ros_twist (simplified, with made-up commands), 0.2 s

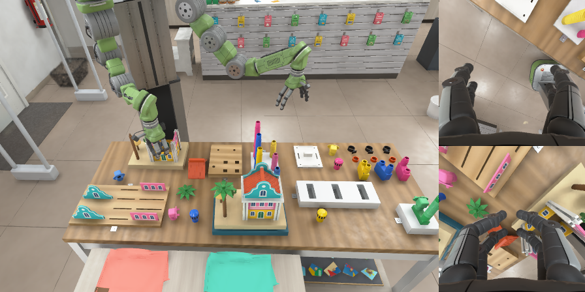R 458 -151 161, 7 1 -100, -97 -22 -7, 15, tips 18 -16 147, 18 16 147, -18 16 146, -18 -16 147. L 465 538 202, 0 0 -100, 0 -100 0, 126, tips 18 74 147, 18 -74 147, -18 -74 147, -18 74 147. Base. Camera 1361 -267 986, -67 30 -68, 44 90 -4

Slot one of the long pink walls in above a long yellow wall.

right_twist: {linear: {x: 0.137, y: -0.154, z: -0.145}, angular: {x: 0.01, y: -0.07, z: -1.61}}
right_gripper: {position: 0.015}
right_thumb: {thumb_x: 0.000, thumb_y: 0.000, thumb_z: 0.000}
right_index: {index_x: 0.000, index_y: 0.000, index_z: 0.000}
right_middle: {middle_x: 0.000, middle_y: 0.000, middle_z: 0.000}
right_ring: {ring_x: 0.000, ring_y: 0.000, ring_z: 0.000}
left_twist: {linear: {x: -0.002, y: 0.000, z: 0.001}, angular: {x: 0.00, y: 0.00, z: 0.00}}
left_gripper: {position: 0.126}
left_thumb: {thumb_x: 0.000, thumb_y: 0.000, thumb_z: 0.000}
left_index: {index_x: 0.000, index_y: 0.000, index_z: 0.000}
left_middle: {middle_x: 0.000, middle_y: 0.000, middle_z: 0.000}
left_ring: {ring_x: 0.000, ring_y: 0.000, ring_z: 0.000}
cmd_vel: {linear: {x: 0.000, y: 0.000}, angular: {z: 0.00}}
